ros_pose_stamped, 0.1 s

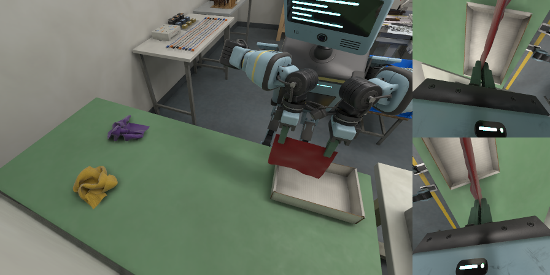R 569 -66 227, 21 0 -98, 98 1 21, 3. L 574 82 227, 21 0 -98, -98 -1 -21, 4. Base. Camera 1092 -98 751, -60 -31 -73, -41 91 -5
right_pose: {position: {x: 0.5694, y: -0.0660, z: 0.2267}, orientation: {x: 0.700, y: 0.706, z: 0.074, w: 0.077}}
right_gripper: {position: 0.0033}
left_pose: {position: {x: 0.5740, y: 0.0820, z: 0.2266}, orientation: {x: -0.707, y: 0.700, z: -0.072, w: 0.075}}
left_gripper: {position: 0.0039}
base: {forward: 0.0000, left: 0.0000, turn_left: 0.000}

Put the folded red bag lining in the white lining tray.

right_pose: {position: {x: 0.5695, y: -0.0667, z: 0.2267}, orientation: {x: 0.701, y: 0.706, z: 0.074, w: 0.076}}
right_gripper: {position: 0.0000}
left_pose: {position: {x: 0.5739, y: 0.0815, z: 0.2266}, orientation: {x: -0.707, y: 0.700, z: -0.071, w: 0.075}}
left_gripper: {position: 0.0003}
base: {forward: 0.0063, left: 0.0266, turn_left: 0.001}
